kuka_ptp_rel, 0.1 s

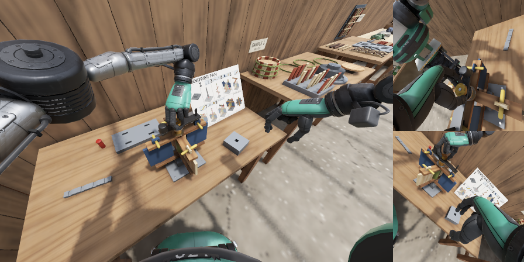R joints -1 62 23 132 84 -83 -8, 381 -281 291, 0 1 -100, 76 64 0, 50, tips 15 14 124, 24 79 125, 6 79 125, -10 40 66, -22 39 59. L joints 104 2 -108 49 125 -116 -152, 486 46 263, 0 0 -100, 95 -32 0, 28, tips 15 -25 124, 24 -68 125, 6 -67 125, -10 -43 56, -22 -42 51. Torso joints 277. Base. Head -3 41. Camera 123 -5 591, 68 -4 -73, -6 -100 1

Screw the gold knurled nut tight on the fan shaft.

R: GRIP(49.8)
L: PTP_REL {A1 -0.04, A2 0.26, A3 0.29, A4 0.08, A5 0.48, A6 0.13, A7 1.23}
L: GRIP(29.1)
